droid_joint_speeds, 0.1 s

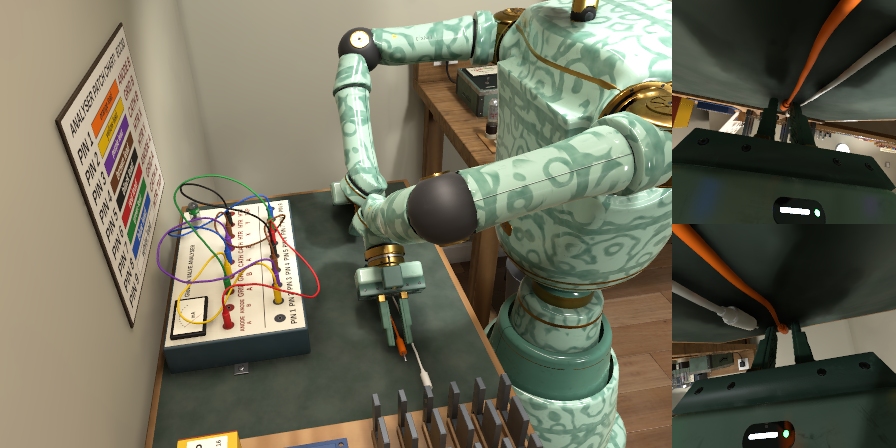R joints 99 14 -132 100 127 -126 42, 411 -250 15, -1 -79 -61, 100 -1 -1, 21. L joints 94 11 -124 96 132 -137 50, 413 208 15, 1 79 -62, -100 1 0, 18. Torso joints 326. Base. Camera 576 848 699, -9 -82 -56, -99 15 -6

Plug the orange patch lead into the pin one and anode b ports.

[-0.02, 0.04, 0.03, 0.01, -0.06, 0.03, -0.01, 1.00, -0.03, 0.05, 0.04, 0.03, -0.06, 0.02, -0.02, 1.00, 0.000, 0.000, 0.000, 0.00]
